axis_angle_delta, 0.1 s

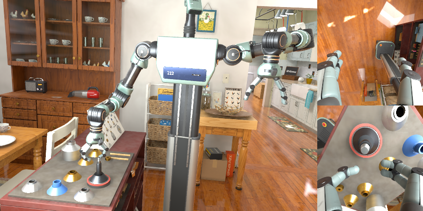R 388 -385 118, 4 -5 -100, 76 -64 6, 44, tips 0 -31 130, 12 30 131, -12 30 131. L 358 375 500, 0 0 -100, 0 -100 0, 126, tips 0 75 145, 12 -74 147, -12 -74 147. Base. Camera 1445 175 667, -95 -22 -21, -24 97 5

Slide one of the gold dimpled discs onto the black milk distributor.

right position: -0.8 -4.4 -2.0; rotation: 0.72 0.69 -0.04 1.2; gripper: 4.6; thumb: 0.0 0.0 0.0; index: 0.0 0.0 0.0; middle: 0.0 0.1 0.0
left position: -0.1 -0.1 0.1; rotation: 0.85 -0.52 -0.01 0.1
base: 0.0 0.0 0.0
